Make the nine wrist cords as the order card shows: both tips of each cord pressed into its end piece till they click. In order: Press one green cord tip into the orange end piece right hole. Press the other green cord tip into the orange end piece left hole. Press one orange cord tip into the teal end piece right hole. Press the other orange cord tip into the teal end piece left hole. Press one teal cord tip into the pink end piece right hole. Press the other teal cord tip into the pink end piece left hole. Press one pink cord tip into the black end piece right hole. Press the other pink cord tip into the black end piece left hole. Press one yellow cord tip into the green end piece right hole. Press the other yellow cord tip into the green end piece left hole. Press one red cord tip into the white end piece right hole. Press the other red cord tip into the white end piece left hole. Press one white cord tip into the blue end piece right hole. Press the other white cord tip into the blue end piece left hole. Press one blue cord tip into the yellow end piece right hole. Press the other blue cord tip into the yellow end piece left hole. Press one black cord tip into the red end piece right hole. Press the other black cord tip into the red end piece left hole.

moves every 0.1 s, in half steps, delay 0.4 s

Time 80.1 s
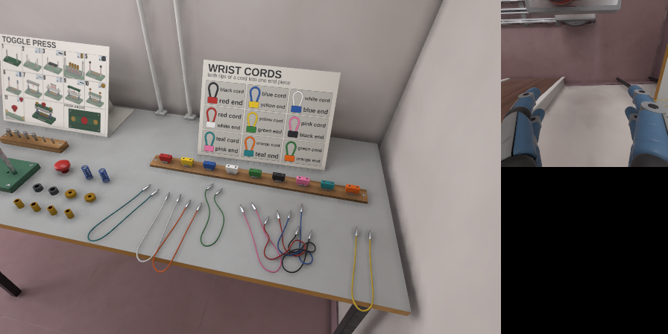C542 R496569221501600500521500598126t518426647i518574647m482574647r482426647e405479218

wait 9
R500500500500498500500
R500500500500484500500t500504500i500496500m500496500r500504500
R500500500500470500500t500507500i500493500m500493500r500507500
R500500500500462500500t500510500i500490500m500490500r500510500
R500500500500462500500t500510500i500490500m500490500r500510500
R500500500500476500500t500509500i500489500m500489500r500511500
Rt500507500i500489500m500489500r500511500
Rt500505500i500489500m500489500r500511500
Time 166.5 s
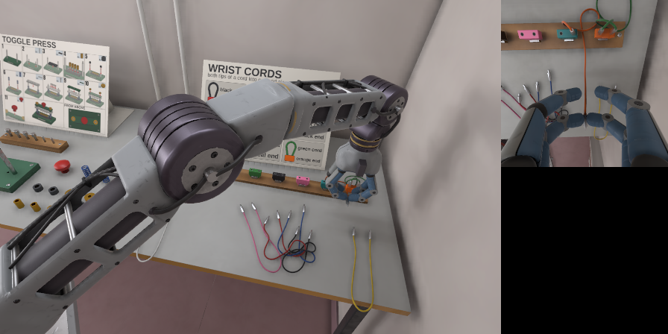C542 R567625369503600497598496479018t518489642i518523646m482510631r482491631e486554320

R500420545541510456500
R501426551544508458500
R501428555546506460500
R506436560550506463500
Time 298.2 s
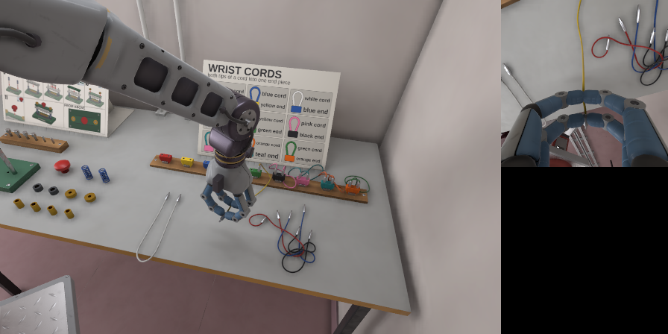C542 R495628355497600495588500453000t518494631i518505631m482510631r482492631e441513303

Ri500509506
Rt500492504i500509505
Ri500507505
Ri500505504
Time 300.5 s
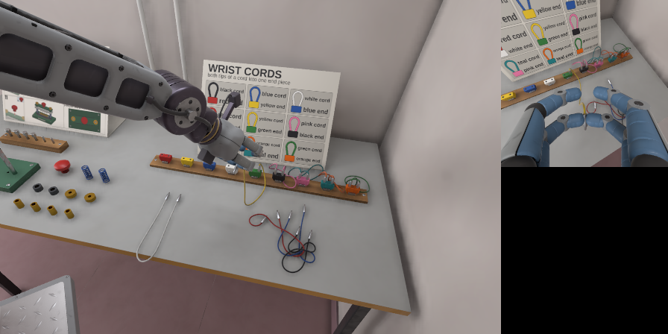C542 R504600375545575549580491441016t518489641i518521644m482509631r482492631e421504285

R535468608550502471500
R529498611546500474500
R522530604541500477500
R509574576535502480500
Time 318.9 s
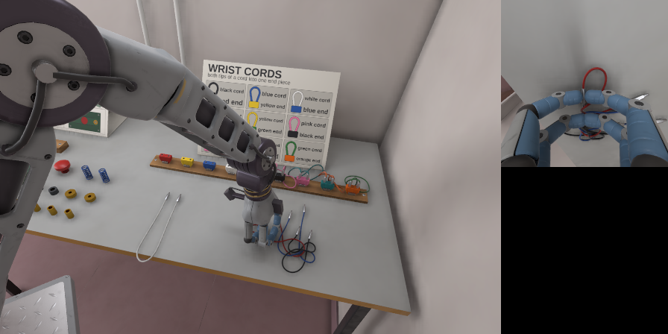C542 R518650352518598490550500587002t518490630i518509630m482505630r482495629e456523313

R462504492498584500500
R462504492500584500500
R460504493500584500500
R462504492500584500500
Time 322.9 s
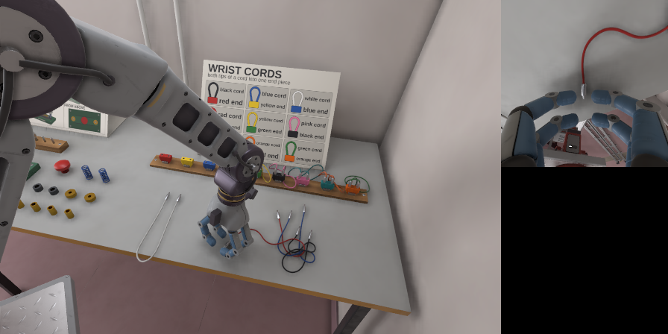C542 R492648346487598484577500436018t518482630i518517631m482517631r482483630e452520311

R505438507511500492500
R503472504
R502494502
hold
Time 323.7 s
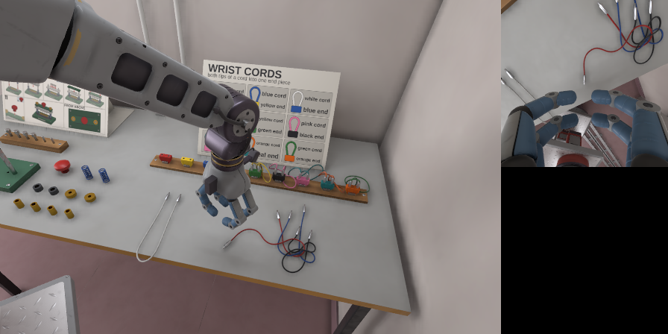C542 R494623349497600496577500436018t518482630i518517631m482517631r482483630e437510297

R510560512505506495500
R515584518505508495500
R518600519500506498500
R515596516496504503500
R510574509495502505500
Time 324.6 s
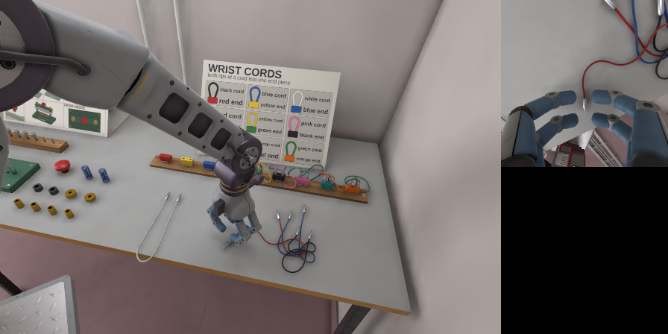C542 R498647353498600497573500432018t518482630i518517631m482517631r482483630e448517307

R500520500
R500512500
Rt500500501
hold
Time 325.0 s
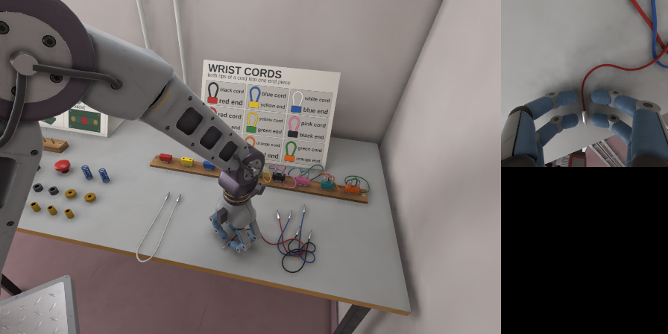C542 R499653353496600496573500432018t518482630i518517631m482517631r482483630e453522312

Rt500500502i500501502
hold
Rt500503501i500498501m500496499r500503500
R500508500t500504501i500496501m500495500r500505500
Rm500495500
Rt500503501i500496501m500495500r500505500
Ri500496501m500495500r500505500
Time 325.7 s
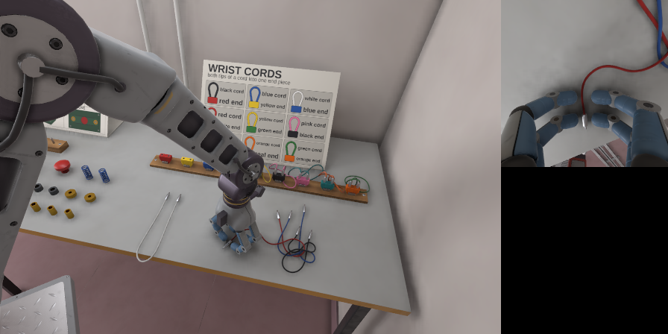C542 R499655353497600497573500432017t518483630i518517630m482517631r482483630e454522312

Rt500502501m500495500r500505500
Rt500502501i500496501m500495500r500505500
Rt500503501i500496501m500500499r500499500
Rt500503501m500501499
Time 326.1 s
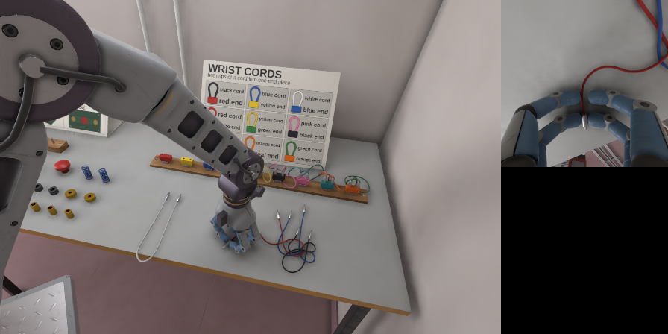C542 R499655354497600497573500432009t518488629i518513629m482512631r482489630e454522313

Rt500503501i500496501
Rt500503501i500497501
Rt500503501i500497501
Rt500503501i500496501
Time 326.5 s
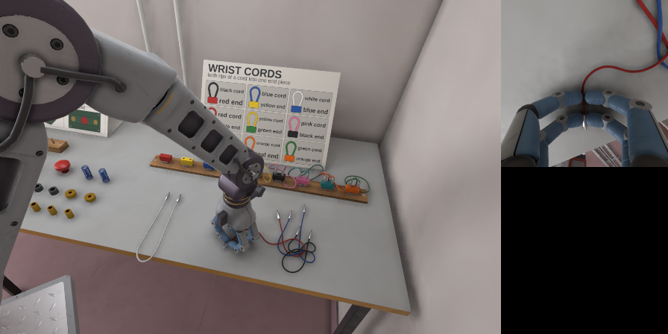C542 R499655354497600497573500432001t518491629i518508629m482510631r482490631e454522313

Rt500503501
Rt500500499i500498500m500498500r500503499
Rt500502498i500495497m500495497r500506497
Rt500503498i500494497m500493497r500507497
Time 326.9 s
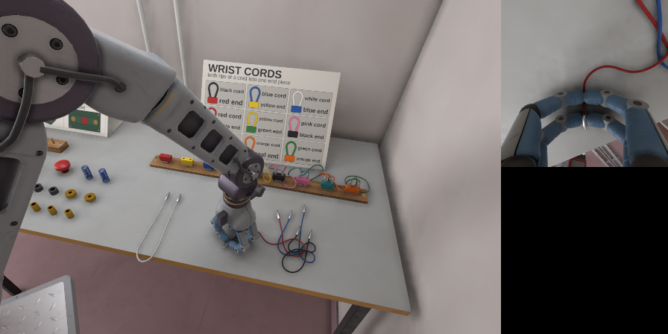C542 R499655354497600497573500432000t518493630i518507630m482511630r482489631e454522313

R498508498t500503499i500495498m500495498r500505498
Rm500495498r500505498
Rm500494497r500506497
hold
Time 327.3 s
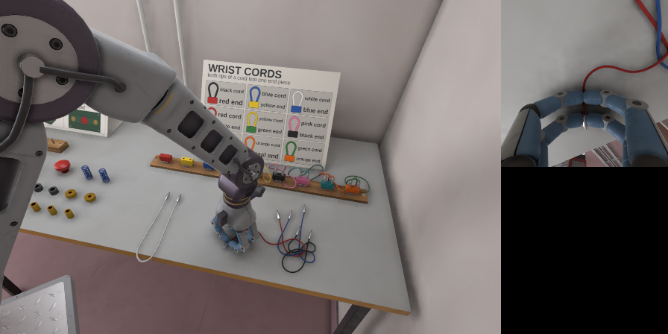C542 R499655354497600497573500432000t518493630i518506629m482510630r482491630e454522312

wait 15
R498506498
R498502498
R498496498
R498490498
R500490500t500504498i500494497
hold
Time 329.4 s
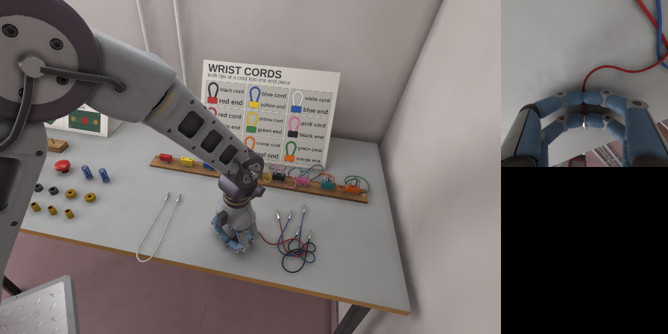C542 R499655354497600497573500431000t518493630i518506630m482510630r482491630e454522312

hold
R500498500
hold
hold
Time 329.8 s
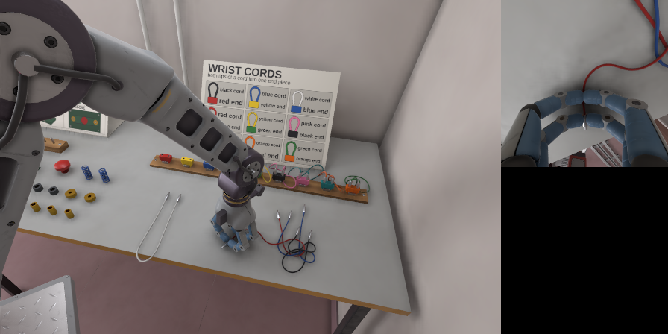C542 R498653353497600496573500432000t518493630i518506630m482509630r482491630e453522312

hold
R500492500t500509494i500487491m500487492r500513492
R500482500t500515489i500478483m500478484r500523484
R500474500t500519485i500473477m500473479r500527478
R500472500i500473476m500472478r500528477
R500470500t500520484i500472476m500472477r500528476
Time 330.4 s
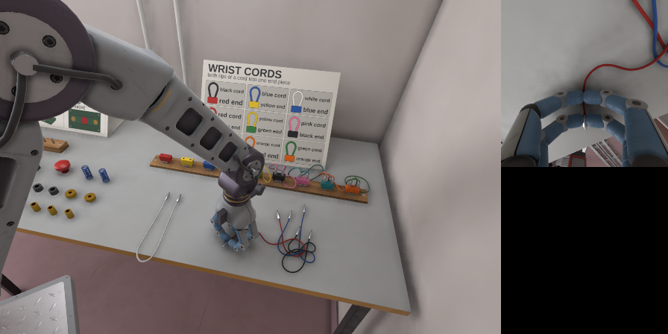C542 R499653353497600496573500432000t518493630i518506630m482509630r482491630e453522312

R500466500t500520483i500472475m500471476r500529475
R500466500r500530475
R500466500i500471474
R500466500
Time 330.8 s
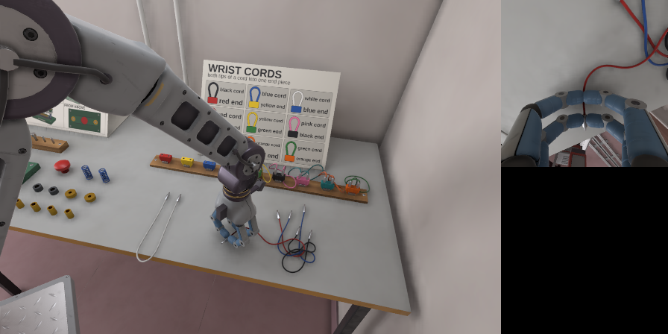C542 R499649353497600496573500432000t518494631i518505630m482509630r482491630e451520310

R500464502
R500468502t500520482m500470475r500530474
R500468500
R500470500
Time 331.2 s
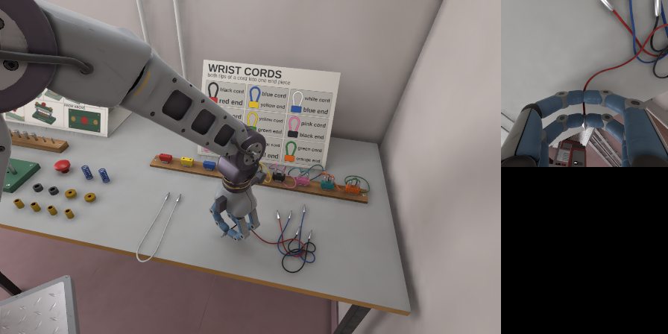C542 R498642353497600496573500432000t518494631i518505630m482509630r482491631e448517307

R500472500
R500476500
R500480500
R500484500
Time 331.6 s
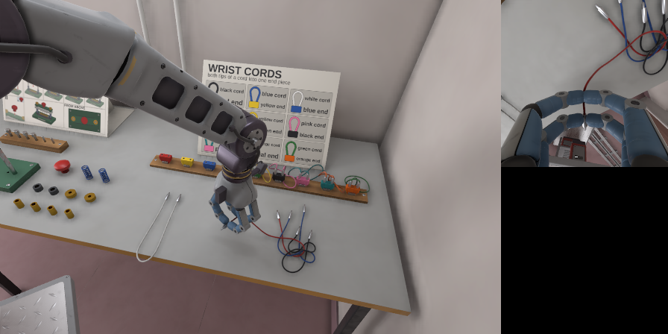C542 R498635353497600496573500432000t518494631i518505630m482509630r482491631e445515305

R500490500
R500494500
hold
hold
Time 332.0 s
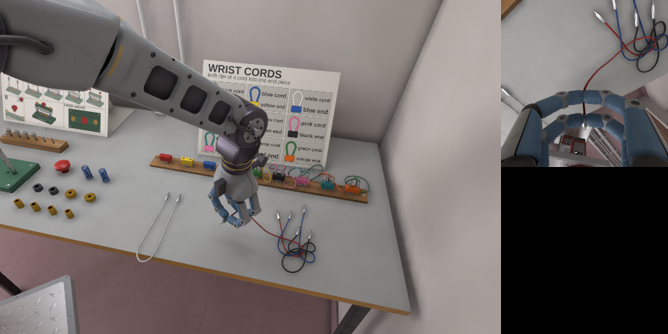C542 R498630353497600496573500432000t519494631i518505630m482509630r482491631e443514303

hold
Rt500508507i500502505
Rt500496509i500507507
Rt500495508i500508506
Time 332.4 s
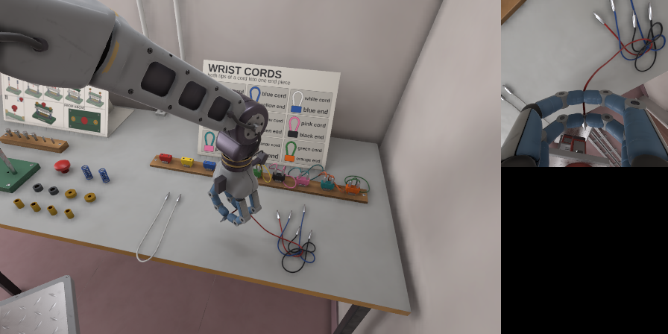C542 R498628353497600496573500432000t519494631i518505630m482509630r482491631e443513302

Rt500492505i500508506
Rt500496502i500507505
Ri500506505
Ri500506504
hold
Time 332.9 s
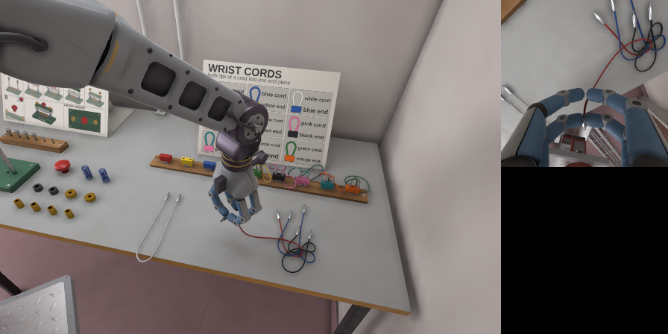C542 R498628353497600496573500432004t518492640i518512637m482509630r482491631e443513302

hold
hold
hold
hold
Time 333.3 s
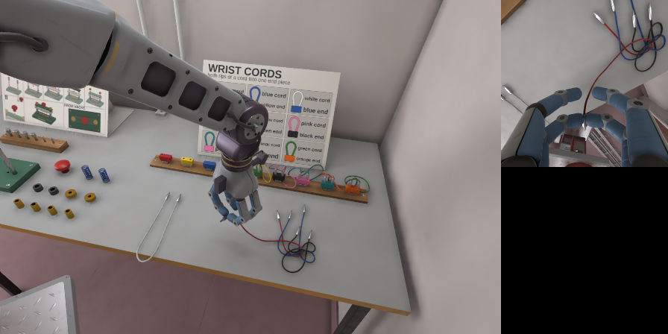C542 R498628353497600496573500432014t518489641i518520643m482509630r482491631e443513302

hold
hold
hold
R532472495507506493500
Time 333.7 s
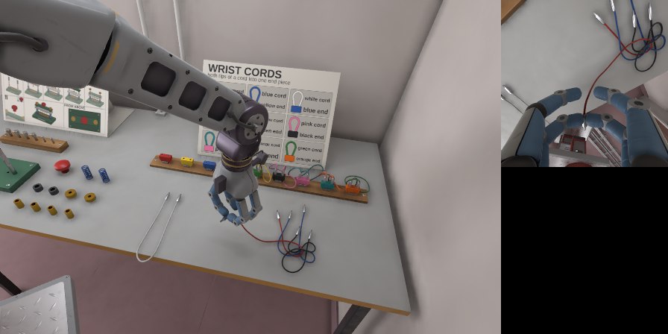C542 R498628353497600496573500432016t518489641i518521644m482509630r482491631e443513302

R569442490513512483500
R611412483522520474500
R633398481527522467500
R636376479530522462500
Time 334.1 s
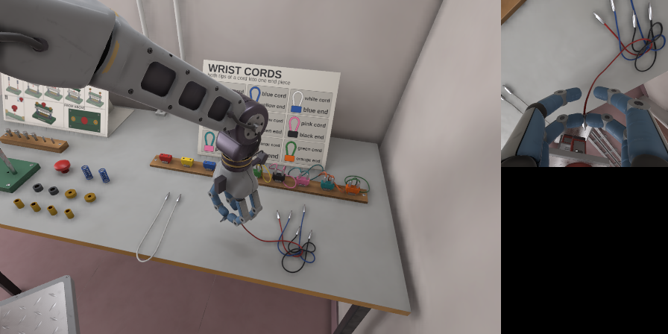C542 R499628353497600496573500431016t518489641i518521644m482509630r482491631e443513302

R619364482528520461500
R583358486526514461500
R547364492524510461500
R518374499523504466500
